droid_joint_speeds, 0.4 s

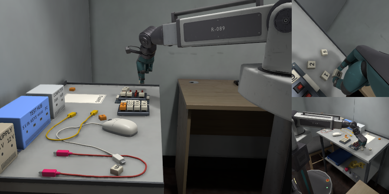R joints 62 82 53 -25 -53 44, 294 -579 64, 0 1 -100, -12 -99 0, 1, tips 15 31 121, 16 63 122, 7 32 73, -8 28 66, -17 31 58. Torso joints 692. Base. Camera 622 562 350, -28 -91 -29, -96 29 2

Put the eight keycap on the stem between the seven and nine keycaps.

[0.07, -0.01, -0.034, 1.27, 0.28, -2.18, 1.00, 0.000, 0.000, 0.000, 0.000, 0.000, 0.000, 0.000, 0.001, -0.004, 0.000, 0.001, -0.002, -0.001, 0.002, -0.003, 0.000, 0.000, 0.000, 0.000]
